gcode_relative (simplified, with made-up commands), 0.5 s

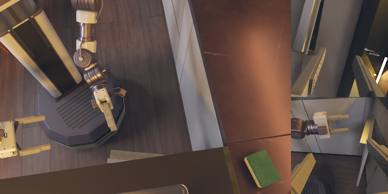R 338 -156 862, 34 87 -35, 94 -30 17, 104. L 455 40 799, 95 -31 0, 0 0 100, 52. Camera 746 -2 1759, -30 20 -93, 62 78 -3

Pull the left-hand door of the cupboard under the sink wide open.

T1 G91 G1 X-0.1 Y0.1 Z-47.0
T2 G91 G1 X0.0 Y0.1 Z-46.7
